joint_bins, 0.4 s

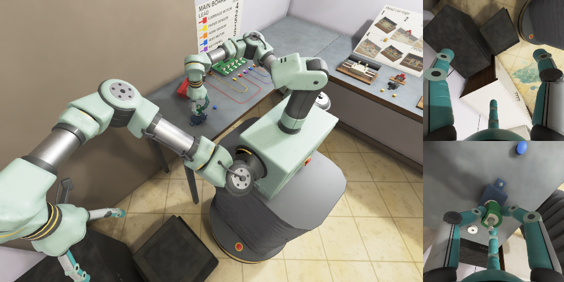R joints 103 12 -95 95 -110 104 49, 466 7 88, 0 0 -100, -100 0 0, 30, tips 0 -23 146, 20 11 146, -19 11 146. L joints 124 19 62 99 13 122 99, 165 589 278, 0 0 -100, 0 -100 0, 142, tips 0 82 147, 71 -41 147, -71 -41 147. Torso joints 252. Base. Camera -96 426 787, 43 -39 -81, -68 -74 -1

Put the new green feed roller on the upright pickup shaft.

131 128 129 126 130 130 125 71 128 118 130 136 132 130 118 134 131 128 128 128 128 128 128 128 255 128 128 128 128 128 128 128 128 128 128 128 128 128
